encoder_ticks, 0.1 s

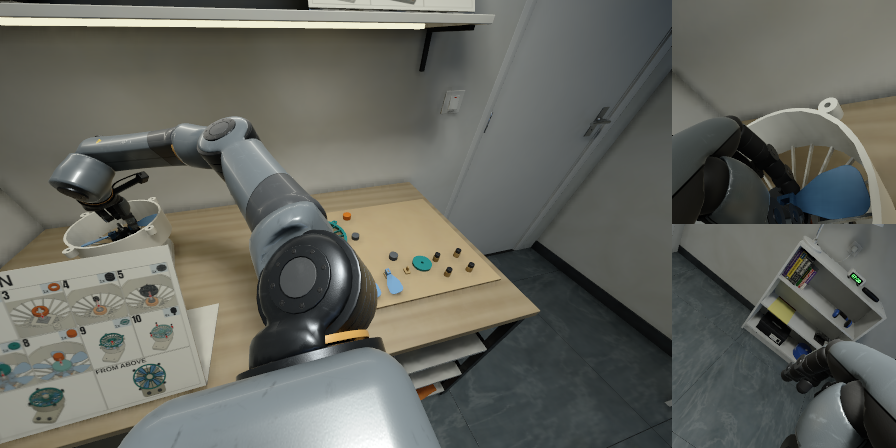R joints -66 102 83 144 84 -67 57, 435 -267 267, 0 0 -100, 100 1 0, 96, tips 17 -13 122, 29 106 123, 6 107 125, -18 107 121. L joints 114 122 81 56 -84 -49 -36, -375 700 149, 1 7 -100, 65 -76 -5, 0, tips 17 -35 124, 24 -58 125, 6 -44 65, -13 -42 58. Torso joints 587. Base. Head 76 40. Camera 70 83 553, 19 75 -64, 97 -24 0
1300,3203,2996,3684,3001,1289,2697,96,17,-13,122,29,106,123,6,107,125,-18,107,121,3341,3432,2973,2687,1093,1496,1633,0,17,-35,124,24,-58,125,6,-44,65,-13,-42,58,587,0,0,2048,2913,2498

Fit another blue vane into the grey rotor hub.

1301,3203,2996,3684,3002,1289,2697,96,17,-13,122,29,106,124,6,107,125,-18,107,121,3344,3437,2976,2683,1097,1499,1623,0,20,-42,122,24,-52,122,6,-45,66,-13,-42,59,587,0,0,2048,2913,2498
